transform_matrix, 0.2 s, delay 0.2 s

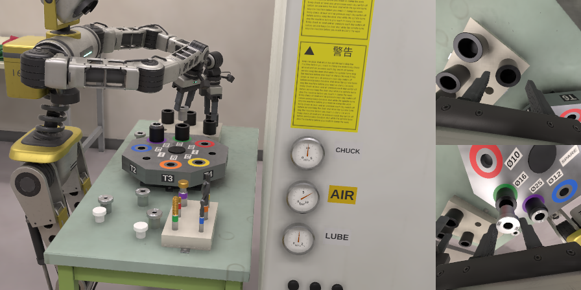R 386 171 206, -24 17 -96, -56 -83 0, 43. L 465 357 123, 0 0 -100, 44 -90 0, 68. Base. Camera 668 -1637 767, -8 93 -36, 99 10 5
right matrix: 0.789 -0.564 -0.242 0.386 -0.539 -0.826 0.169 0.171 -0.295 -0.003 -0.955 0.206; gripper: 0.043
left matrix: 0.900 0.435 0.002 0.465 0.435 -0.900 -0.001 0.357 0.002 0.001 -1.000 0.123; gripper: 0.068
base: 0.000 0.000 0.000

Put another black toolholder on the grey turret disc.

right matrix: 0.789 -0.565 -0.243 0.387 -0.539 -0.825 0.169 0.170 -0.296 -0.002 -0.955 0.171; gripper: 0.032
left matrix: 0.900 0.435 0.001 0.464 0.435 -0.900 0.000 0.357 0.001 0.000 -1.000 0.079
